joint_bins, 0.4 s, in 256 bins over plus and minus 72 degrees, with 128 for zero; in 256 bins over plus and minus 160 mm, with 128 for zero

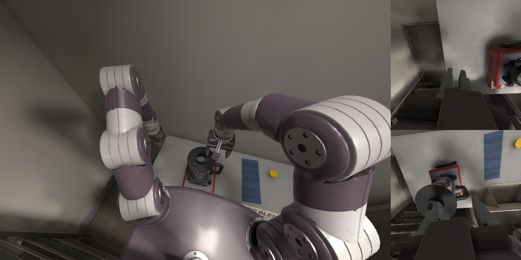R joints -37 9 16 115 1 40 31, 318 13 401, 0 2 -100, 10 -100 -2, 72. L joints 26 32 22 110 0 17 -40, 367 340 251, 0 0 -100, -24 -97 0, 17. Torso joints 898. Base. Camera 11 22 965, 57 16 -81, 28 -96 0

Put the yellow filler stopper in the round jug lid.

159 133 138 132 129 109 96 194 128 128 128 128 128 128 128 47 128 128 128 128
